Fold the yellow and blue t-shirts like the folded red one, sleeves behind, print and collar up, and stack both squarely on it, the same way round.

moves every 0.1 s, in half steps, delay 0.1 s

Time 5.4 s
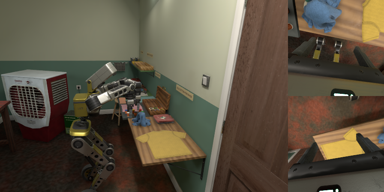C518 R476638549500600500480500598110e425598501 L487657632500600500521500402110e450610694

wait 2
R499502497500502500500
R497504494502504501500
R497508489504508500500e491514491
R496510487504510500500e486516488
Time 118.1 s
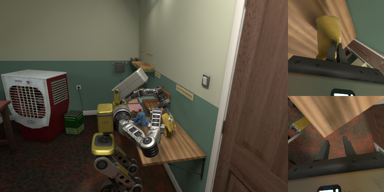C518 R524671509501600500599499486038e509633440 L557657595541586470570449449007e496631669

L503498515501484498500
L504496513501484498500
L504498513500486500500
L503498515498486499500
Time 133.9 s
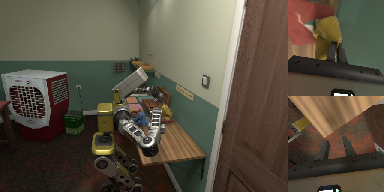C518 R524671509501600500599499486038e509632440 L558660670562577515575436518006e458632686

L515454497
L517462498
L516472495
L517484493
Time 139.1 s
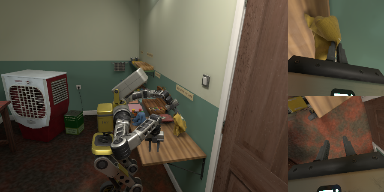C518 R519671483500600501600500495038e472628429 L578656593560580493579440491006e508630656

R486500443497492501500 L471494433502526501500
R488500449499492502500 L471496433501526503500
R489500452500492500500e455506508 L471498433499526502490
R489500456500494500500e458506507 L472498432500526500500
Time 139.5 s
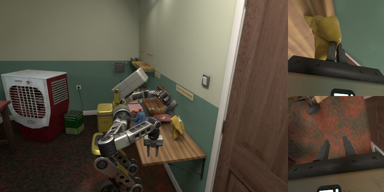C518 R516671469499600500600501502038e455627430 L571654577556581480576441473006e512629651

R490500459500494500500 L472500432500526500500
R489500460500494500500 L471502429498526499500
R489500460500494500500 L471500426498526499500
R489500460498494499500 L471500422498526499500
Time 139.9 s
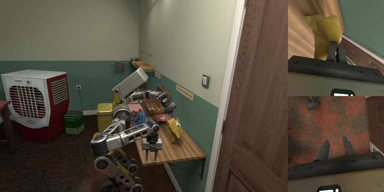C518 R514671461500600501600500506038e449627432 L566654564552580471570441461005e515629646

R489500460498494499500 L472500420498526499500
R488500462500496500500 L471502422498526499500
R487500464499496502500 L471502422498528499500
R488500467499494502500 L472502420500528500500
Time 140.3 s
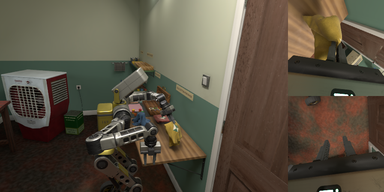C518 R511671452500600500599500511038e441627434 L559655545545580459560440448005e520629634

R490500468500494500500e483506507 L473502421500526500500
R491500470500494500500e486506506 L472502423498526499500
R490500475500494500500e488506505 L473504425498526499500
R493500478500494500500 L476504429498526499500
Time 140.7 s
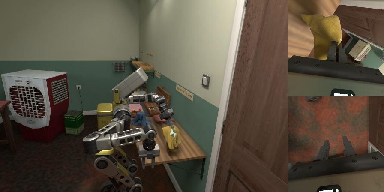C518 R508671445499600500599501515038e438628436 L553655528536579451548439437005e522630622

R494500481500494500500 L477506432499526497500
R496500487498494499500 L478506434499526497500
R498500490498496499500 L480506438498526499500
R500500496500496500500 L483508442496522498500
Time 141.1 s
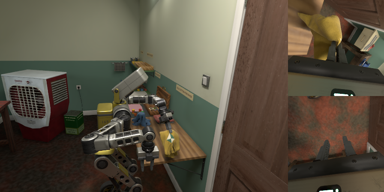C518 R507671442500600500598500519038e437628436 L549656515528579445536439430005e523630614

L485514443496518498500
L485528443496516498500
L486540443494514499500
R500500500 L489552447494514499500
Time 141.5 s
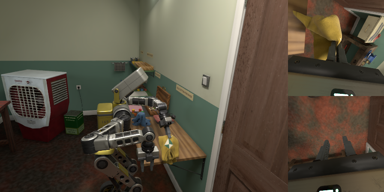C518 R507671441500600500598500521038e437628436 L545660502520578440526437427005e522633604

L490558454495514497500
L492558467495512497500
L495558479496510498500
L497558492498506499500
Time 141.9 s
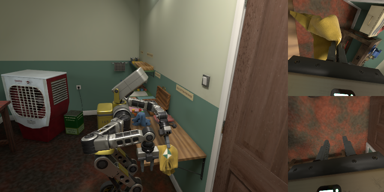C518 R507671441500600500598500521038e437628436 L543672492515575435518434427005e521641598

L498558499500502500500
L500558504502500501500
L499560506504500500500
L498556508
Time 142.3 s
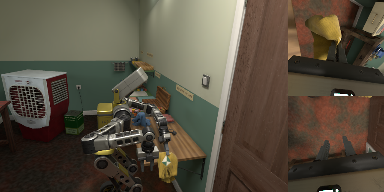C518 R507671441500600500598500521038e437628436 L543685491513575435516434427005e519647597

L497548510
L500536509502500501500
L499524506
L498512504
